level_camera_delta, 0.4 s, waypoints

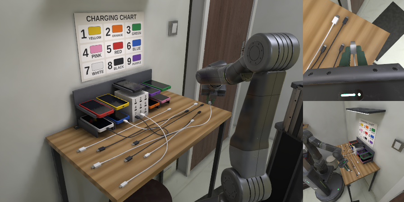R 309 456 1026, 7 87 49, 99 0 -14, 15. Camera 1384, 1 41 91, 100 -2 0

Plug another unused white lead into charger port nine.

R458486462500448501485
